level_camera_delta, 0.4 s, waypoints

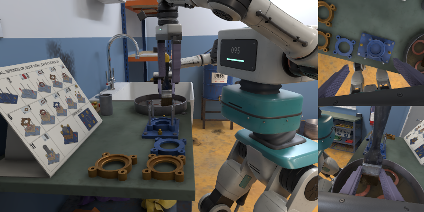R 30 260 1124, -1 41 -91, -100 0 1, 50. L 29 127 835, 0 100 0, -30 0 95, 128. Base. Camera 331, -1 27 96, 100 2 0

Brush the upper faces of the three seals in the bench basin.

R558500503501501499490 L500500500500500500500 B500500500
